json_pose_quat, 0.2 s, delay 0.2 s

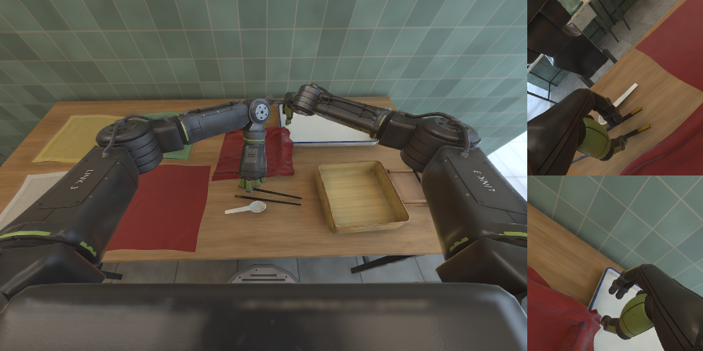R 676 -91 89, 18 6 -98, 98 1 19, 35, tips 15 21 125, 24 72 126, 6 72 125, -10 40 66, -21 39 60. L 411 45 51, 0 -2 -100, 99 -12 0, 20, tips 15 -29 124, 24 -64 125, 7 -64 125, -10 -40 66, -21 -39 60. Base. Head 0 57. Camera 94 -1 585, 54 0 -84, 0 -100 0
{"right": {"position": [0.676, -0.091, 0.089], "rotation": [0.045, 0.697, 0.710, 0.086], "gripper": 0.035, "thumb": [0.015, 0.021, 0.125], "index": [0.024, 0.072, 0.126], "middle": [0.006, 0.072, 0.125], "ring": [-0.010, 0.040, 0.066], "little": [-0.021, 0.039, 0.060]}, "left": {"position": [0.411, 0.045, 0.051], "rotation": [0.006, 0.748, 0.663, -0.007], "gripper": 0.020, "thumb": [0.015, -0.029, 0.124], "index": [0.024, -0.064, 0.125], "middle": [0.007, -0.064, 0.125], "ring": [-0.010, -0.040, 0.066], "little": [-0.021, -0.039, 0.060]}, "base": [0.000, 0.000, 0.000], "head": [-0.002, 0.999]}

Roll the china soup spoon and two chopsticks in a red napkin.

{"right": {"position": [0.662, -0.099, 0.107], "rotation": [0.040, 0.698, 0.711, 0.075], "thumb": [0.015, 0.022, 0.125]}, "left": {"position": [0.418, 0.077, 0.076], "rotation": [0.004, 0.673, 0.739, -0.004], "ring": [-0.010, -0.040, 0.065]}}
